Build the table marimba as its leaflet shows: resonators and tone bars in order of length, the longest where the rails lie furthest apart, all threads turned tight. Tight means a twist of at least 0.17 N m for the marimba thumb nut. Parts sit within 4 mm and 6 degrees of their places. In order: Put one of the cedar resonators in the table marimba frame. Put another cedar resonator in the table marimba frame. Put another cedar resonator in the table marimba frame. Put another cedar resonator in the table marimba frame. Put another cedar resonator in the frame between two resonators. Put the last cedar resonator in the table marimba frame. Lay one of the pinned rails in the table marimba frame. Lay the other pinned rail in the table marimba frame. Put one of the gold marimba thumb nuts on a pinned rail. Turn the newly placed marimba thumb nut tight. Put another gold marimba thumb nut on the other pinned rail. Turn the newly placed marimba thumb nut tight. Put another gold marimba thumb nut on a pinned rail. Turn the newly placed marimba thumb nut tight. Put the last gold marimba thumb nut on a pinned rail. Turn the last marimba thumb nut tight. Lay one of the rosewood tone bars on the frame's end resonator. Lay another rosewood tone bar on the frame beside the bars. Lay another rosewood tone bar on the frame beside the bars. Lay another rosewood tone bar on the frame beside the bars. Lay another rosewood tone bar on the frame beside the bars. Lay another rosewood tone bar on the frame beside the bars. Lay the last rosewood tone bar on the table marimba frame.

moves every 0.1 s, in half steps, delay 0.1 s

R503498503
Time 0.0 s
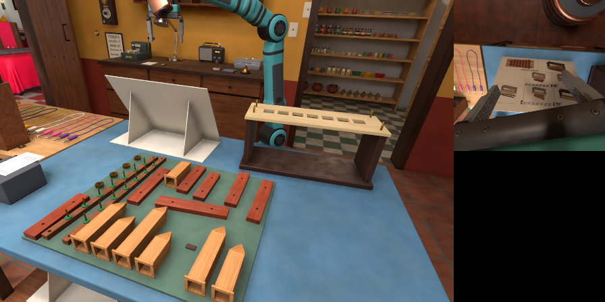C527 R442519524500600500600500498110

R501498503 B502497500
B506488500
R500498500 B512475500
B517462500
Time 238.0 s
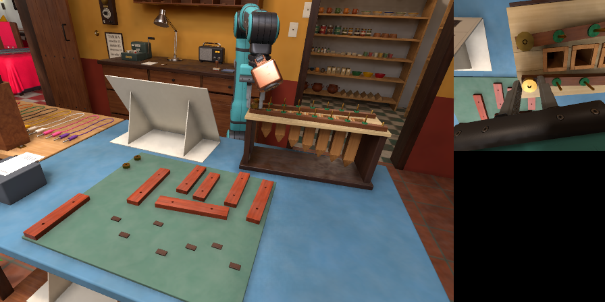C527 R529560450500600500600500502030

R501498503501358498500
R501498503501358498500
R499498502501358498500
R500498500500358500500
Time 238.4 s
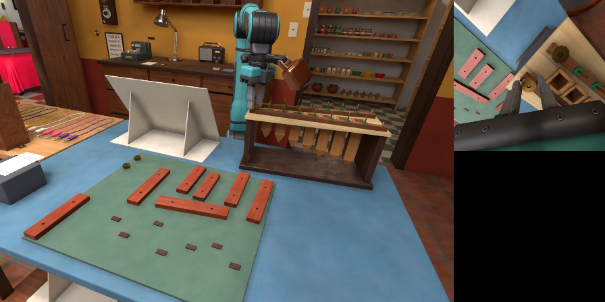C527 R529560450500600500568500574030

R499498502500358500500
R499498502500358500500
R499498502500358500500
R499498502500358500500
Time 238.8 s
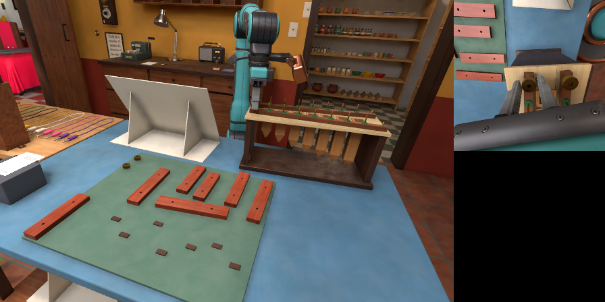C527 R529560450500600499494501600030

R499498502502358501500
R499498502502362501500
R499498502502398501500
R501498503500442500500
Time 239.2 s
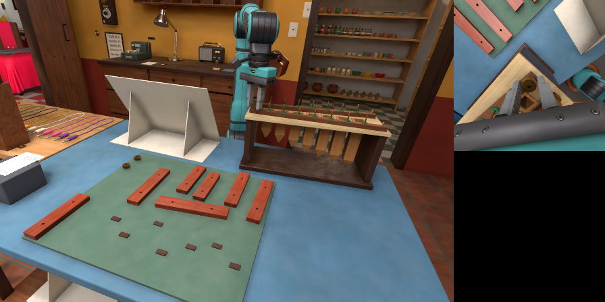C527 R529560450500600500425500566030

R501498503
hold
hold
hold
R499498502500500500494
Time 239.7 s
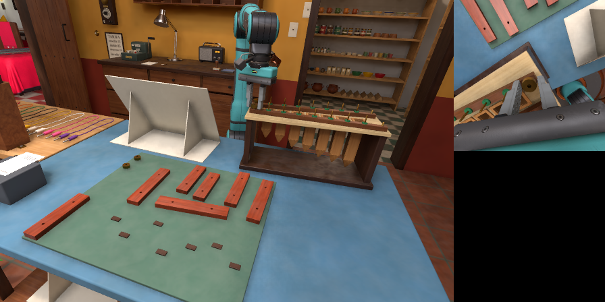C527 R529560450500600500415500552030

hold
R499498502500500500494
hold
R499498502500500500494
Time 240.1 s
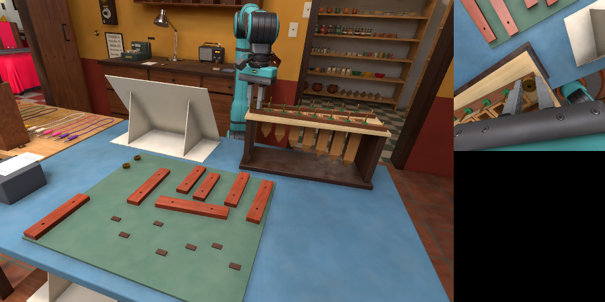C527 R529560450500600500415500552023

hold
R499498502500520500500
R499498502500562500500
R499498502500604500500
R499498502500630500500
R499498502500640500500
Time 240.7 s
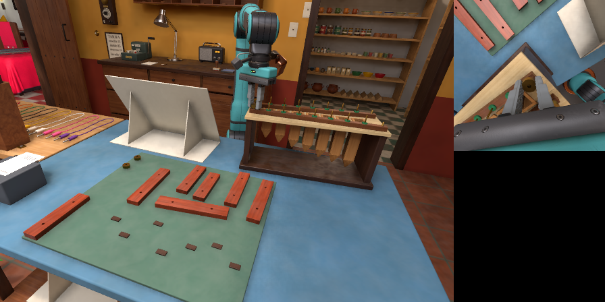C527 R529560450500600500432500573023

R499498502500642500500
R499498502500642500500
R499498502500642500500
R499498502500642500500
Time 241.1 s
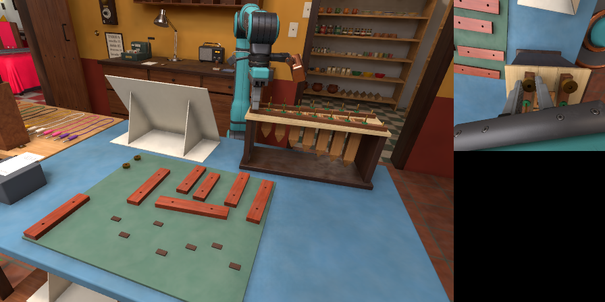C527 R529560450500600500504500600023

R499498502500642500500
R499498502500642500500
R499498502500642500500
R499498502500642500500
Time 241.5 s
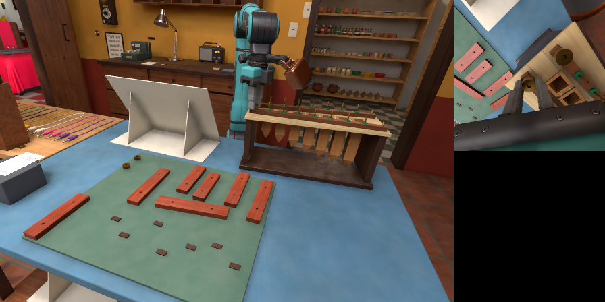C527 R529560450500600500575500566023

R499498502500642500500
R499498502500642500500
R499498502500642500500
R501498503500642500500
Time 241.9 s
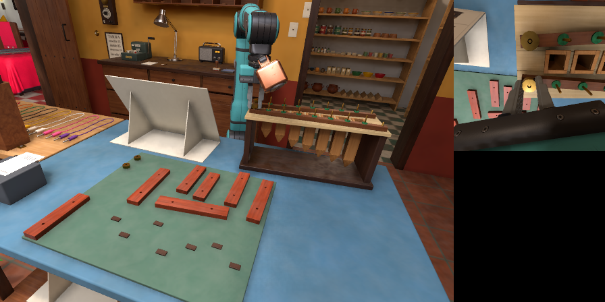C527 R529560450500600500600500492023

R501498503500642500500
R501498503500642500500
R501498503500642500500
R501498503500642500500
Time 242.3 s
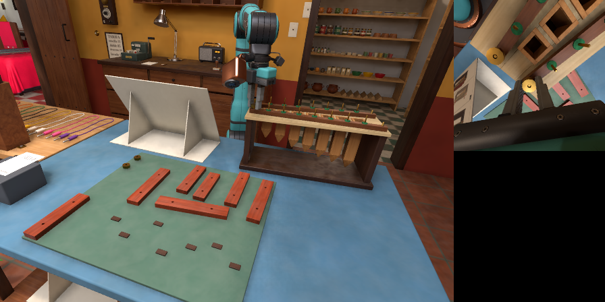C527 R529560450500600500564500423023

R501498503500644500500
R501498503500644500500
R501498503500642500500
R501498503502642501500
